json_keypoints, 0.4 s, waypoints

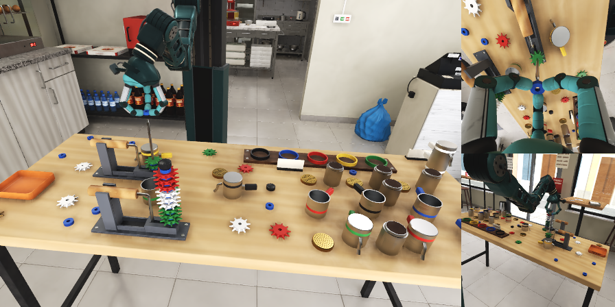R 646 115 219, 0 0 -100, -82 57 0, 19, tips 0 -19 135, 15 8 136, -15 8 136. Base. Camera 1271 542 521, -83 -23 -51, -28 96 3
{"arm": {"points": [646.4, 115.6, 338.7, 662.2, 104.1, 218.7, 630.5, 126.2, 218.6], "thumb": [0.0, -19.1, 135.3], "index": [14.6, 8.4, 135.6], "middle": [-14.6, 8.4, 135.7]}, "base": [0.0, 0.0, 0.000]}

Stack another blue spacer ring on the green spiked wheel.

{"arm": {"points": [645.8, 114.4, 293.3, 655.8, 107.2, 173.3, 636.1, 120.9, 173.2], "thumb": [0.0, -15.9, 132.8], "index": [8.5, 4.9, 131.1], "middle": [-8.4, 4.9, 131.1]}}
